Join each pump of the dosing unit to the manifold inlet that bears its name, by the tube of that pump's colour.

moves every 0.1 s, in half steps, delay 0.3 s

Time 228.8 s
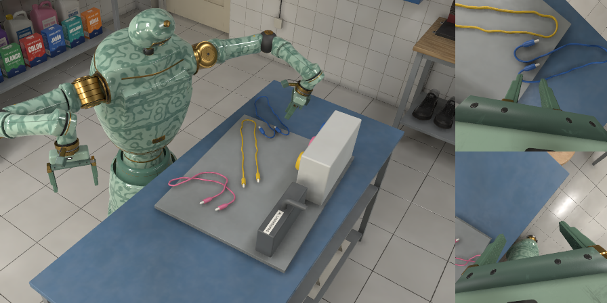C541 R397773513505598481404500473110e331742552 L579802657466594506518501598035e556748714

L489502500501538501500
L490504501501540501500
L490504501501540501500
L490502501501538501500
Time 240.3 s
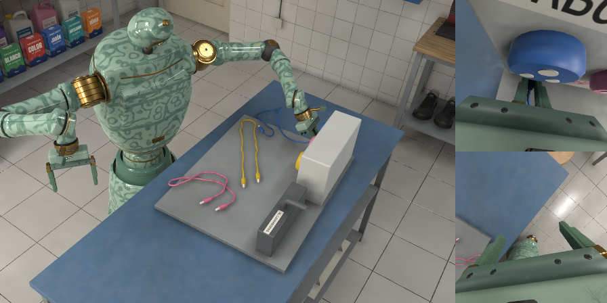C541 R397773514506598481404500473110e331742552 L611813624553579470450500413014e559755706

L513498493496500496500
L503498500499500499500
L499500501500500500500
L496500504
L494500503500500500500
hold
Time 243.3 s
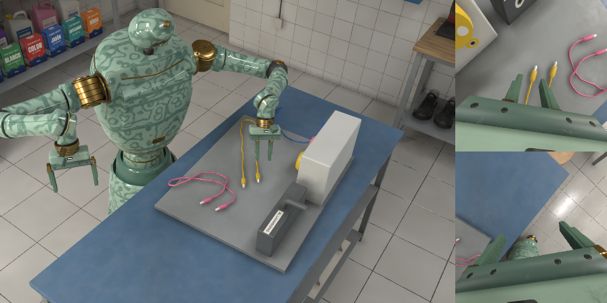C541 R397774513505598481404500473110e331742552 L550803585501593462400499494034e564762677

hold
L499512501492500500500
L499528501483500500500
L499544501475500500500
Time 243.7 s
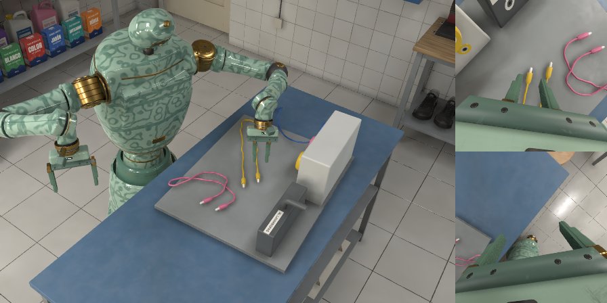C541 R397773513505598481404500473110e331742552 L548803584500593463400499498034e564763673

L499552501469502500500
L499554501472502500500
L499548501479500499500
L499540501487500499500
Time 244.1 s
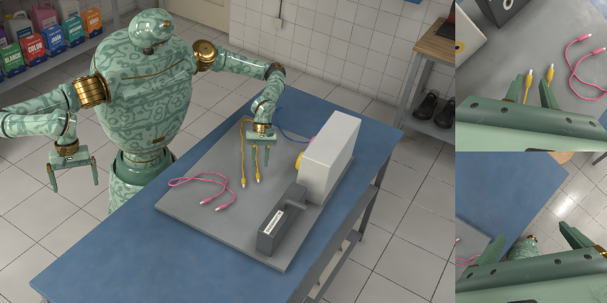C541 R397774513505598481404500473110e331742552 L548811584500587451400499498034e563767679

L499530501
L500520500
L500514500
L500506500
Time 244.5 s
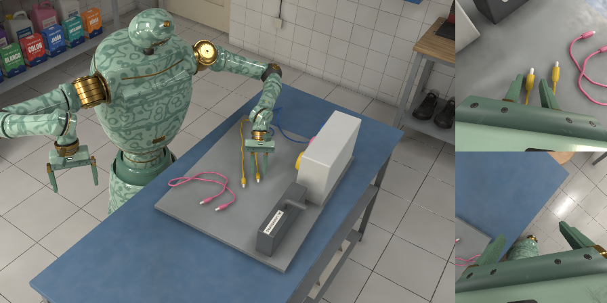C541 R397774513505598481404500473110e331742552 L548820584500580440400500499034e560772688

hold
hold
L499500501500500500466
hold
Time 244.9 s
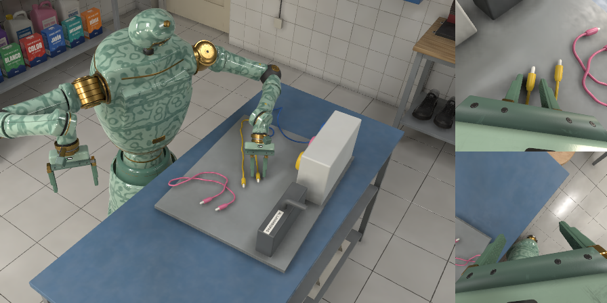C541 R397773513505598481404500473110e331742552 L548823584500580440400500499034e560773688

hold
hold
hold
hold
L500474506
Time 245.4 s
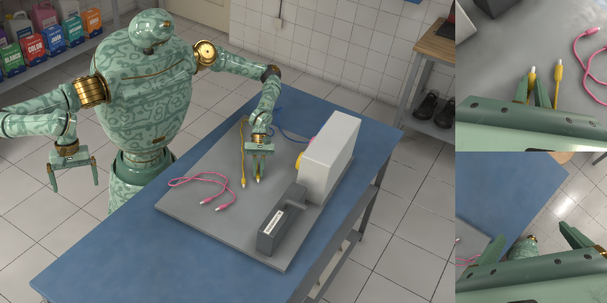C541 R397774513505598481404500473110e331742552 L548823584500580440400500499015e560773688

L503448511500498500500
L510434516500486500500
L517436514500476500500
L525454508500470500500
L528474503500466500500
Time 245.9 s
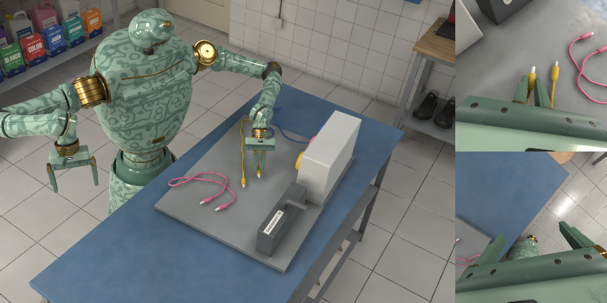C541 R397773513505598481404500473110e331742552 L548816585502580440400500497015e561771689

L530490501500464500500
L527496501500464500500
L527500501500464500500
L528500500500464500500
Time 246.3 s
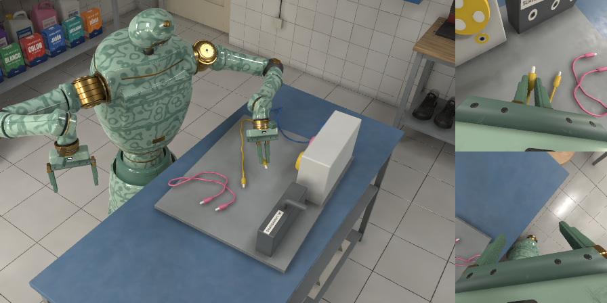C541 R397774513505598481404500473110e331742552 L554808587516580442403500474015e562767689

L528500500500464500500
L528500500500464500500
L528500500500464500500
L530500498500464500500
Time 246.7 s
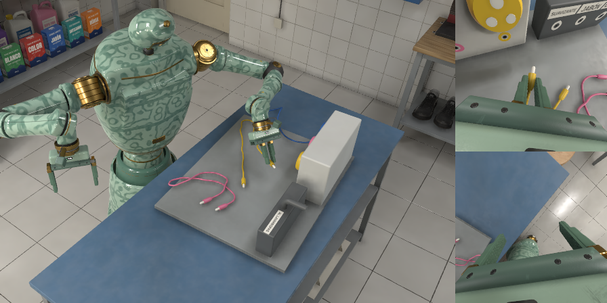C541 R397773513505598481404500473110e331742552 L560808587530580448414500449015e562769686

L535504496501464501500
L540508491501464501500
L541512487500470500500
L541512481499476499500e498504467
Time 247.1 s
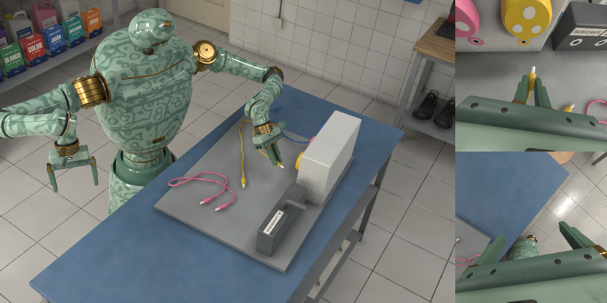C541 R397773513505598481404500473110e331742552 L568808587544580459433500426015e561772678

L535512481500484500500
L525508486500490500500
L514504491
hold
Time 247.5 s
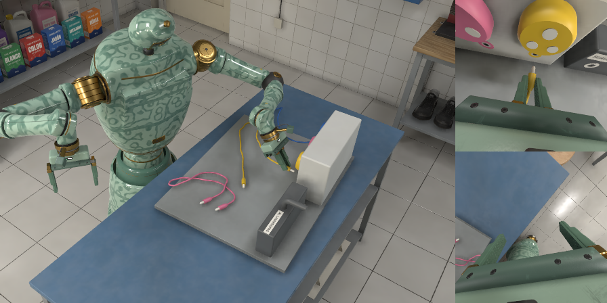C541 R397774513505598481404500473110e331742552 L575811584551580468447499415015e561773672

hold
hold
hold
L503502497500498500500
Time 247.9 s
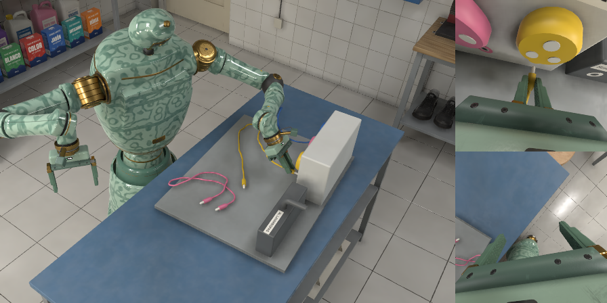C541 R397773513505598481404500473110e331742552 L578812582552580469449500414015e561774670

L508502494
L516502490
L520500489
L521498487
L523498489499500499500
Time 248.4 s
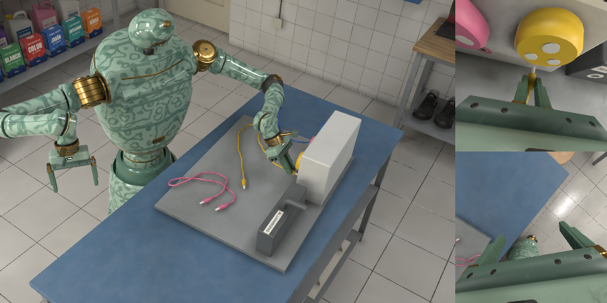C541 R397774513505598481404500473110e331742552 L579812581552580470450500413015e561774669

L525498489499500496500
L531498489496500493500
L532498490496498493500
L535496490496498493500
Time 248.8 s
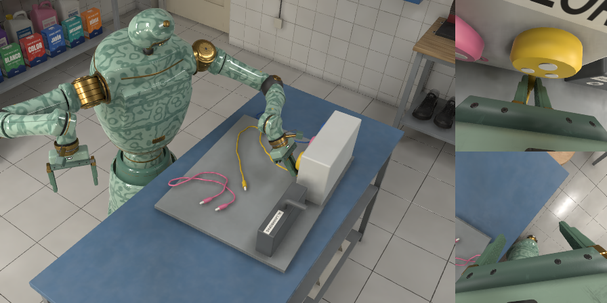C541 R397773514506598481404500473110e331742552 L583812579552580469450499414015e560774667

hold
hold
L517498497497498494500
L504498501500498497500
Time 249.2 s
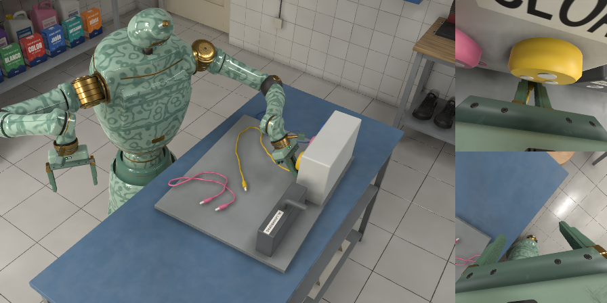C541 R397773514506598481404500473110e331742552 L584812578552580469449499414015e560774666

L499498501500498500500
L494500503500500500500
L494500503
hold
hold
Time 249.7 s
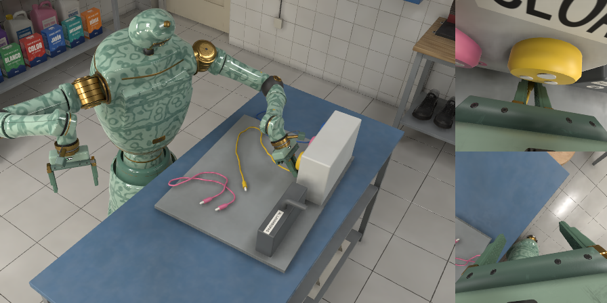C541 R398774513505598481404500473110e331742552 L584812578552580469450499414015e560774666

L494500503501500501520
L493496504
L479482513
L462464521501502501500
L436458522501512504500
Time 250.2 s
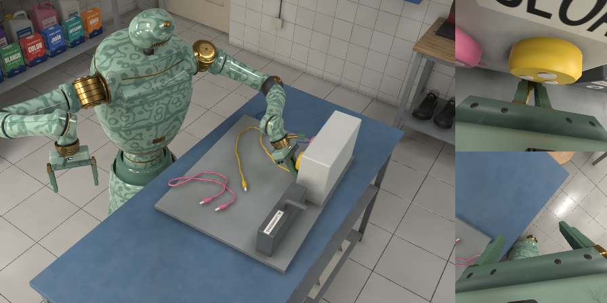C541 R398774513505598481404500473110e331742552 L584813578552580469449500414032e560774667

L419458516504524507500
L422470505507532507500
L429486495509538508500
L435498486509538508500
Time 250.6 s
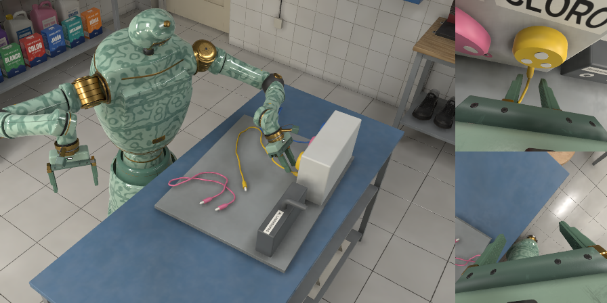C541 R397774513505598481404500473110e331742552 L574805582548581467444499417035e562771670

L441500483509538508500
L442500482509538506500
L442502482509538506500
L442502482509538506500
